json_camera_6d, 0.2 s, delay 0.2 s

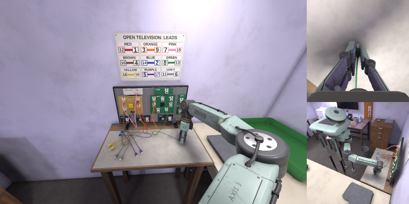R 192 254 683, -7 95 31, -36 26 -89, 8. Base. Head -3 27. Camera 565, 0 -89 -45
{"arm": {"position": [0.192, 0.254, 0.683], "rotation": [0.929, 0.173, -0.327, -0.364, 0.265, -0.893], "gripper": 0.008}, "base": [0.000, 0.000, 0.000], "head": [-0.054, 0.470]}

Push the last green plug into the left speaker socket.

{"arm": {"position": [0.189, 0.229, 0.672], "rotation": [0.929, 0.173, -0.327, -0.364, 0.265, -0.893], "gripper": 0.000}, "base": [0.000, 0.000, 0.000], "head": [-0.054, 0.470]}
